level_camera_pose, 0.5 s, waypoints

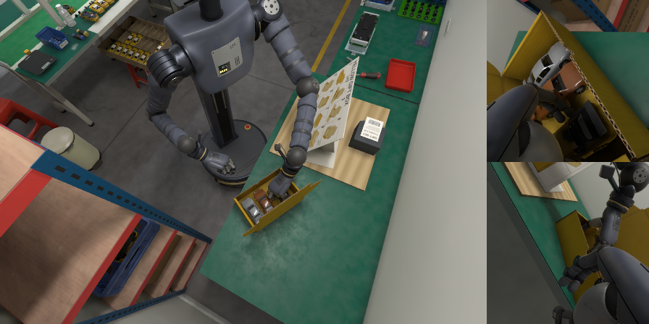R -132 951 383, 19 93 -31, 97 -22 -6, 25, tips 15 27 124, 23 67 125, 6 67 125, -10 40 66, -21 40 59. L 102 985 293, 22 96 -14, 82 -11 57, 55, tips 15 -9 124, 24 -79 125, 6 -80 125, -10 -42 56, -22 -42 51. Base. Camera 1815, -5 91 41, 100 6 0
R467738346519593469597478494025t500500500i500500500m500500500r500500500l500500500 L525746323522596486582489557055t500500500i500500500m500500500r500500500l500500500 B500500500

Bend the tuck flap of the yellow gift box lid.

Rm499500500 L525732323522596486582489557054t500497500i500499500m500499501r500502506l501503506
